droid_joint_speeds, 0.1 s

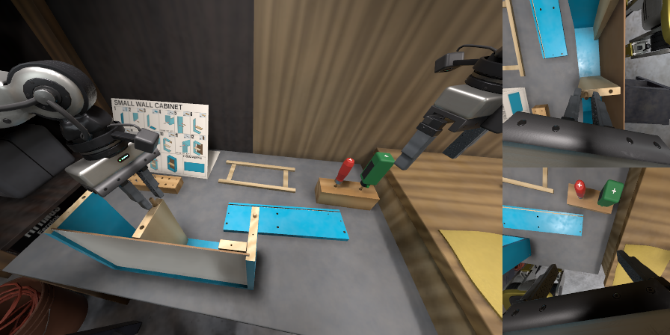R joints 121 73 -100 114 107 -105 -153, 360 -330 341, 0 0 -100, 26 -97 0, 109. L joints 111 65 -103 128 -71 83 -53, 324 204 261, -7 -17 -98, -91 42 -1, 20. Torso joints 465. Base. Head 0 44. Camera 122 0 541, 72 0 -70, 0 -100 0

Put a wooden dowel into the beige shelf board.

[0.00, 0.00, 0.00, 0.00, 0.00, 0.00, 0.00, 0.01, 0.03, -0.01, -0.01, 0.10, -0.10, 0.01, 0.11, 0.82, 0.000, 0.000, 0.000, 0.00, 0.00, 0.00]
